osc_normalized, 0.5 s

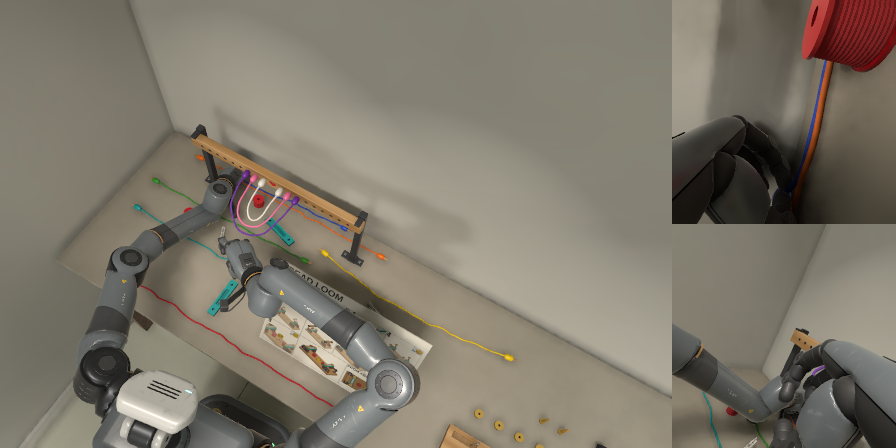R 466 149 249, 12 49 -86, 68 59 44, 6, tips 17 31 108, 25 63 109, 6 44 75, -13 41 67. L 832 366 8, 44 52 -73, -89 37 -26, 0, tips 16 -34 107, 24 -50 109, 6 -44 74, -13 -40 66. Base. Camera 93 -249 1465, 43 14 -89, 43 -90 7

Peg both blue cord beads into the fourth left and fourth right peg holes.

[0.000, 0.000, 0.000, 0.000, 0.000, 0.000, 0.87, 0.000, 0.000, 0.000, 0.000, 0.000, 0.000, 0.000, 0.000, 0.000, 0.000, 0.000, 0.000, -0.028, 0.006, 0.208, 0.000, 0.000, 0.000, 1.00, -0.003, -0.006, -0.004, 0.000, 0.000, 0.000, 0.000, 0.000, -0.013, 0.000, -0.003, -0.013, 0.000, 0.000, 0.000]
